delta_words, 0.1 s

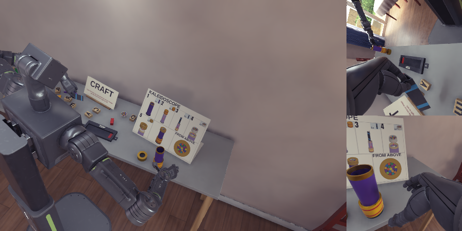R 142 1273 817, -24 79 56, 90 -4 43, 72, tips 12 -3 105, 18 81 106, 3 81 106, -10 82 102, -23 82 89. L -432 1172 1210, 17 93 33, -63 -16 76, 0, tips 13 -35 104, 14 -44 105, 5 -38 53, -9 -36 47, -18 -35 43. Base. Camera 2128, 10 72 69, 99 -14 0

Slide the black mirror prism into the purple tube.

R right 6 down 3 near 2 tipaway 0 open 1t500499500i500500500m500500500r500499500l500500500 L right 6 up 1 near 2 tipaway 0 open 1t505480490i504519490m500500500r500501500l500500500 B515464453
